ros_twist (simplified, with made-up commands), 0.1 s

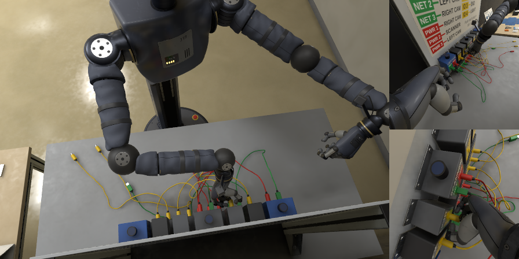R 634 -56 160, 72 35 -60, -22 -71 -67, 16, tips 17 25 107, 17 69 108, 6 43 74, -11 40 69, -22 39 59. L 619 291 297, -40 -25 -88, -52 86 0, 16, tips 17 -25 106, 17 -69 107, 7 -44 74, -10 -40 66, -22 -40 59. Base. Camera 666 -243 1108, -35 21 -91, 49 87 1

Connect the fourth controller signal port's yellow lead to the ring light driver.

right_twist: {linear: {x: 0.000, y: 0.000, z: 0.000}, angular: {x: 0.00, y: 0.00, z: 0.00}}
right_gripper: {position: 0.016}
right_thumb: {thumb_x: 0.000, thumb_y: 0.000, thumb_z: 0.000}
right_index: {index_x: 0.000, index_y: 0.000, index_z: 0.000}
right_middle: {middle_x: 0.000, middle_y: 0.000, middle_z: 0.000}
right_ring: {ring_x: 0.000, ring_y: 0.000, ring_z: 0.000}
right_little: {little_x: 0.000, little_y: 0.000, little_z: 0.000}
left_twist: {linear: {x: 0.000, y: 0.000, z: 0.000}, angular: {x: 0.00, y: 0.00, z: 0.00}}
left_gripper: {position: 0.016}
left_thumb: {thumb_x: 0.000, thumb_y: 0.000, thumb_z: 0.000}
left_index: {index_x: 0.000, index_y: 0.000, index_z: 0.000}
left_middle: {middle_x: 0.000, middle_y: 0.000, middle_z: 0.000}
left_ring: {ring_x: 0.000, ring_y: 0.000, ring_z: 0.000}
left_little: {little_x: 0.000, little_y: 0.000, little_z: 0.000}
cmd_vel: {linear: {x: 0.000, y: 0.000}, angular: {z: 0.00}}
